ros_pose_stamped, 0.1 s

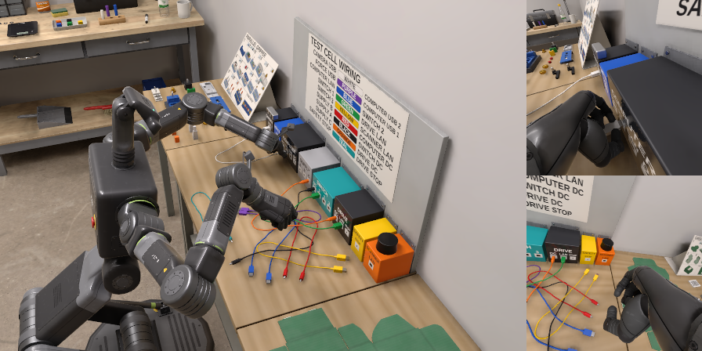R 418 -318 241, 13 22 -97, 87 -50 0, 8, tips 18 30 107, 18 64 108, 7 43 74, -10 41 66, -22 39 60. L 681 276 33, 50 3 -86, -4 -100 -6, 4, tips 18 -33 107, 18 -59 108, 7 -45 62, -10 -43 56, -22 -42 51. Base. Camera 17 -1301 1183, 28 76 -59, 94 -34 0
right_pose: {position: {x: 0.4184, y: -0.3182, z: 0.2413}, orientation: {x: -0.859, y: -0.496, z: -0.113, w: 0.064}}
right_gripper: {position: 0.0084}
right_thumb: {thumb_x: 0.0177, thumb_y: 0.0299, thumb_z: 0.1067}
right_index: {index_x: 0.0176, index_y: 0.0637, index_z: 0.1077}
right_middle: {middle_x: 0.0065, middle_y: 0.0430, middle_z: 0.0744}
right_ring: {ring_x: -0.0099, ring_y: 0.0406, ring_z: 0.0657}
right_little: {little_x: -0.0217, little_y: 0.0394, little_z: 0.0595}
left_pose: {position: {x: 0.6806, y: 0.2757, z: 0.0334}, orientation: {x: -0.965, y: 0.025, z: -0.260, w: 0.024}}
left_gripper: {position: 0.0043}
left_thumb: {thumb_x: 0.0178, thumb_y: -0.0329, thumb_z: 0.1068}
left_index: {index_x: 0.0181, index_y: -0.0589, index_z: 0.1083}
left_middle: {middle_x: 0.0065, middle_y: -0.0454, middle_z: 0.0625}
left_ring: {ring_x: -0.0099, ring_y: -0.0433, ring_z: 0.0559}
left_little: {little_x: -0.0216, little_y: -0.0423, little_z: 0.0508}
base: {forward: 0.0000, left: 0.0000, turn_left: 0.000}

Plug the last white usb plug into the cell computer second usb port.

right_pose: {position: {x: 0.4187, y: -0.3181, z: 0.2412}, orientation: {x: -0.858, y: -0.496, z: -0.113, w: 0.064}}
right_index: {index_x: 0.0176, index_y: 0.0636, index_z: 0.1077}
right_middle: {middle_x: 0.0065, middle_y: 0.0431, middle_z: 0.0746}
right_ring: {ring_x: -0.0100, ring_y: 0.0402, ring_z: 0.0653}
right_little: {little_x: -0.0213, little_y: 0.0394, little_z: 0.0590}
left_pose: {position: {x: 0.6820, y: 0.2744, z: 0.0344}, orientation: {x: -0.965, y: 0.020, z: -0.259, w: 0.040}}
left_gripper: {position: 0.0000}
left_thumb: {thumb_x: 0.0204, thumb_y: -0.0545, thumb_z: 0.0930}
left_index: {index_x: 0.0233, index_y: -0.0375, index_z: 0.0928}
left_middle: {middle_x: 0.0066, middle_y: -0.0453, middle_z: 0.0626}
left_ring: {ring_x: -0.0100, ring_y: -0.0433, ring_z: 0.0552}
left_little: {little_x: -0.0216, little_y: -0.0422, little_z: 0.0505}
base: {forward: 0.0000, left: -0.0002, turn_left: 0.000}
